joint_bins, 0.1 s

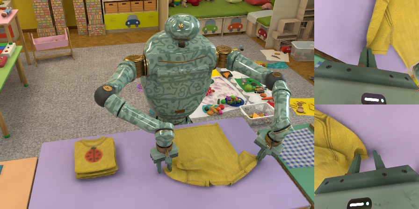R joints 112 37 -112 94 117 -84 71, 565 -197 756, -1 0 -100, 17 -99 -1, 36. L joints 103 33 -99 64 137 -103 5, 614 236 767, -22 -15 -97, -80 -53 26, 3. Torso joints 169. Base. Camera 1423 -425 1683, -81 19 -55, 23 97 -1

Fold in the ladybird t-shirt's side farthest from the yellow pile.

128 128 128 128 128 128 128 0 128 128 128 128 128 128 128 0 128 128 128 128
